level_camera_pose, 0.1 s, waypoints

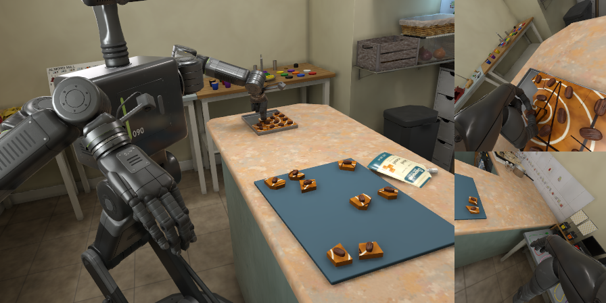R -138 325 447, 0 100 0, 79 0 -61, 96, tips 15 -12 123, 21 106 124, 4 106 125, -13 107 122, -28 104 102. L 108 525 1436, -1 100 0, -17 0 -99, 3, tips 18 -33 107, 19 -57 109, 7 -45 62, -10 -42 56, -22 -41 51. Base. Camera 1458, -4 42 91, 99 10 0
R465581362500600500579500439096t500500500i500500500m500500500r500500500l500500500 L527631609499600500483500401003t500500500i500500500m500500500r500500500l500500500 B500500500

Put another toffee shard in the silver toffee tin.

L528633609500600500483500401000t500492496i501509496m500500501 B501500500
